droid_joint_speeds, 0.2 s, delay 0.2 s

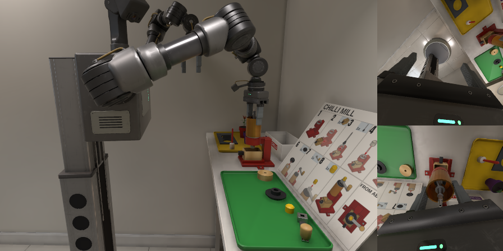R joints 115 -6 -113 72 -74 32 155, 562 1 182, 0 0 -100, -20 98 0, 59. L joints 163 36 -114 128 -71 58 -148, 325 239 386, 0 0 -100, 52 -85 0, 110. Torso joints 739. Camera 240 -866 364, 6 97 -22, 100 -7 -1

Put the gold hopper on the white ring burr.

[0.01, 0.00, -0.02, 0.02, 0.03, 0.02, -0.13, 0.34, 0.00, 0.00, 0.01, 0.01, 0.00, 0.00, 0.01, 0.00, 0.000]
